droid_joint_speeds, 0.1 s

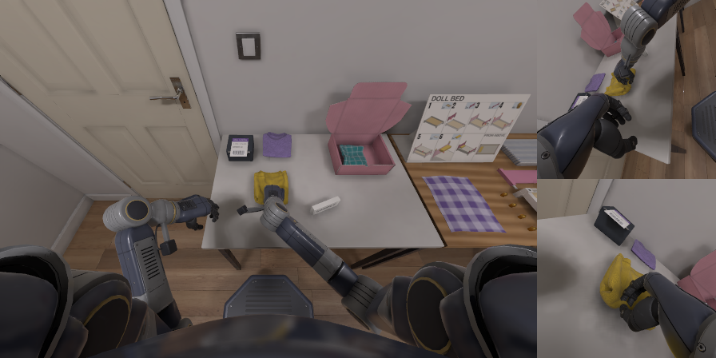R joints 16 7 -62 87 -30 -61 56, 456 -4 795, 16 0 -99, 99 -1 16, 1, tips 17 44 119, 23 60 123, 6 59 123, -9 40 60, -21 40 54. L joints -4 -8 27 125 40 -102 -59, 320 199 912, 0 0 -100, -64 77 0, 30, tips 15 -24 124, 21 -69 125, 4 -70 125, -13 -69 121, -28 -72 110. Torso joints 637. Base. Head 0 56. Camera 103 1 1486, 56 0 -83, 0 -100 0

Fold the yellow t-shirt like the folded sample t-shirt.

[-0.02, 0.03, 0.00, -0.05, 0.02, 0.02, 0.03, 1.00, 0.000, 0.000, 0.000, 0.000, 0.000, 0.000, 0.000, 0.000, 0.000, 0.000, 0.000, 0.000, 0.000, 0.000, 0.000, 0.00, 0.00, 0.00, 0.00, 0.00, 0.00, 0.00, 0.68, 0.000, 0.000, 0.000, 0.000, 0.000, 0.000, 0.000, 0.000, 0.000, 0.000, 0.000, 0.000, 0.000, 0.000, 0.000, 0.000, 0.000, 0.000, 0.00, 0.00, 0.00]
